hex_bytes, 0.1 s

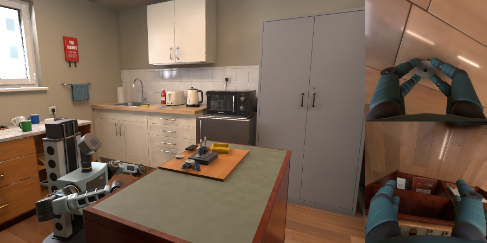R -295 703 998, 0 100 0, 28 0 96, 112, tips 19 -66 131, 19 66 131, -19 66 131, -19 -66 131. L -250 1238 1854, 0 100 0, 100 0 -7, 20, tips 19 16 131, 19 -20 131, -19 -19 131, -19 17 131. Base. Camera 1253, 0 18 98, 100 1 0

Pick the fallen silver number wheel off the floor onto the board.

8008008008008008000008008008008008008008008008008008008008018017EF800800800F328008008008008008008008008008007F3800800800800
